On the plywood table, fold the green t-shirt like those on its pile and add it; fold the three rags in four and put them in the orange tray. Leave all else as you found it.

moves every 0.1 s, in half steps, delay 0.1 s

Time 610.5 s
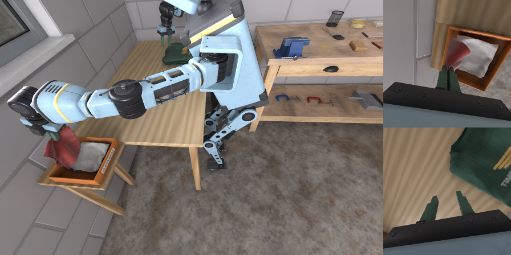C551 R443625541476597503576517562044e510575596 L348626345465594504593535489004e443581345

L522544499500500489500
L524542500500500489500
L526542499499500492500
L524536496499500492500
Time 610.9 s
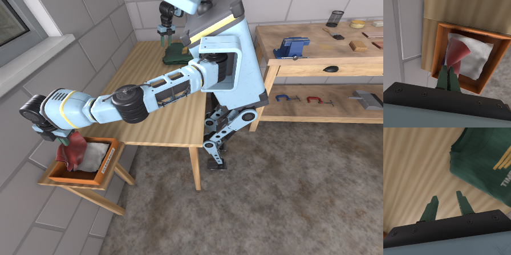C551 R443625541476597503576517562044e510575596 L352635345472596503595528489004e444585344

L522528495499500494500
L519520498499500494500
L514514498e505498491
L506508499501502497500e501494497
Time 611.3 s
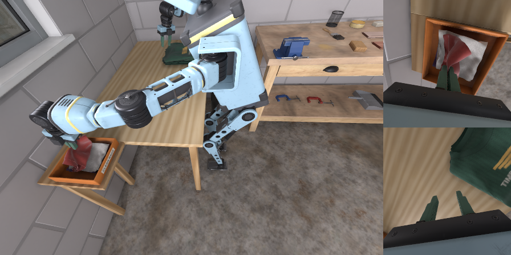C551 R443625541476597503576517562044e510575596 L357642344477597502597523489004e447587341

hold
hold
hold
hold
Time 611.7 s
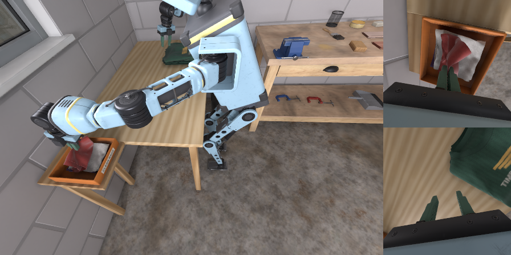C551 R443625541476597503576517562044e510575596 L358643344478597503597522488004e447586340

hold
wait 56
L496488502499500503500
L490476502500500504500
L483464501501500506500
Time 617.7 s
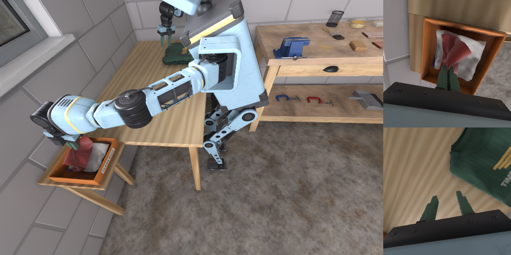C551 R443625541476597503576517562044e510575596 L357641344476597503596524488004e447586340

L479460503501500508500
L476456504500500511500
L471456504501500513500
L470458502500500511500
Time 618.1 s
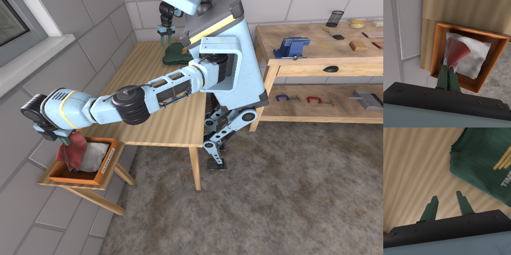C551 R443625541476597503576517562044e510575596 L352632345470595503595530489004e446583341

L469460503500500511500
L463470505501500513500
L460486504501500513500
L467510504
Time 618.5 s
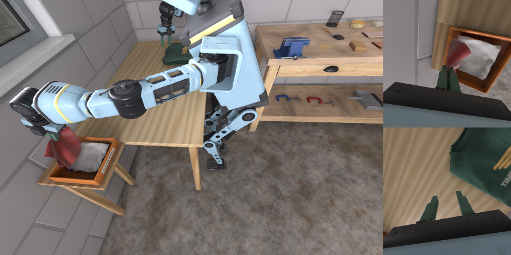C551 R443625541476597503576517562044e510575596 L345625346462592504592538489004e443581346

L479530503500500500500
L498542501499500494500
L514546498498500490500
L526546495498500486500
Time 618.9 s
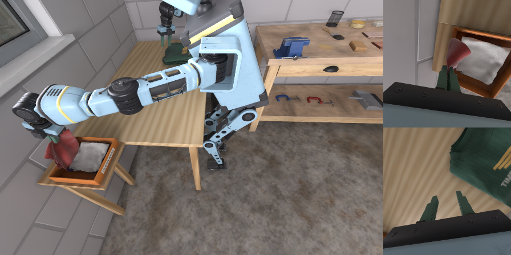C551 R443625541476597503576517562044e510575596 L342631346463593504592537489004e439583353

L531542495498500486500
L529536496499500487500
L527530497500500489500
L520520500500500491500
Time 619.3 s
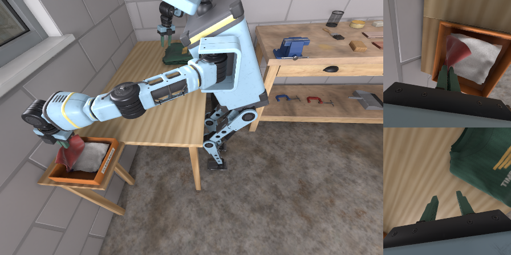C551 R443625541476597503576517562044e510575596 L348640345472596503595528489004e440586351

L514514498499500494500
L508508499
hold
hold
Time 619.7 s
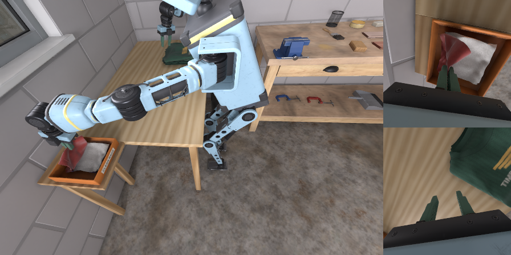C551 R443625541476597503576517562044e510575596 L351643345476597503596524489004e441588350

hold
L509508500499500498500
L519516498498500496500
L529524496499502494500
L535530495500502491500
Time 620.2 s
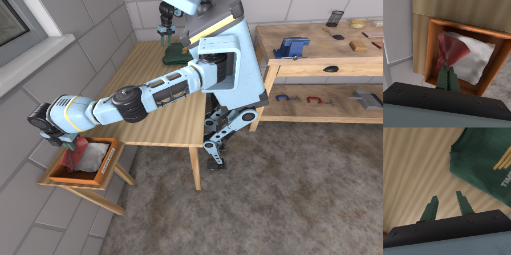C551 R443625541476597503576517562044e510575596 L353645345477597502597523489004e442588347

L538532496500500489500
L540532496500500491500
L541530495499500492500
L540528496499500492500
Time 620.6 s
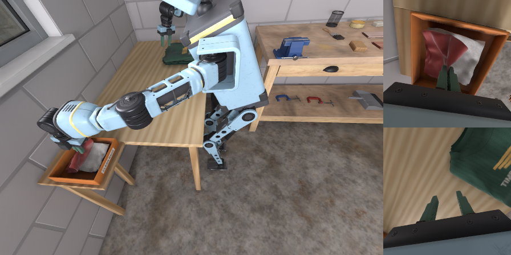C551 R443625541476597503576517562044e510575596 L360651344483599502598517488004e446590341

L536526497499500494500
L529522496500500496500
L521516497
L515512500
